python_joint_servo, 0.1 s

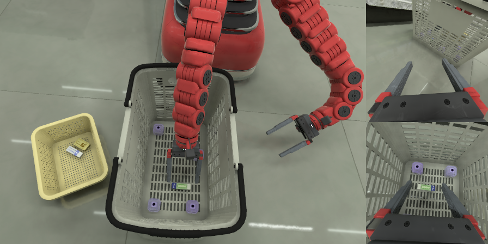R joints -44 29 24 -11 32 -4 145, 757 -90 95, 57 2 -82, 3 -100 0, 80. L joints 2 16 22 1 -88 33 -99, 611 234 120, 44 -81 -38, -73 -57 37, 80. Torso joints 23. Camera 966 -121 844, -49 2 -87, -6 100 6
right.servo_j([-0.768, 0.500, 0.425, -0.187, 0.558, -0.067, 2.527])
right.gripper.move(0.080)
left.servo_j([0.028, 0.271, 0.377, 0.021, -1.540, 0.575, -1.736])
left.gripper.move(0.080)
torso.move(0.023)

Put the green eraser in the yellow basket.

right.servo_j([-0.750, 0.472, 0.395, -0.167, 0.623, -0.074, 2.531])
left.servo_j([0.030, 0.271, 0.376, 0.021, -1.541, 0.575, -1.737])
